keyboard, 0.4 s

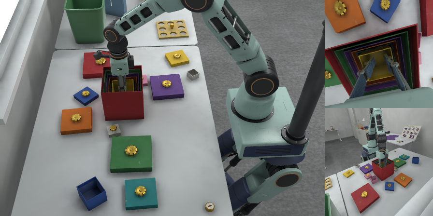R -156 976 1056, 1 100 0, -7 0 100, 41. Base. Camera 1857, 0 71 70, 100 0 0

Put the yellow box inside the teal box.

> f20 z2
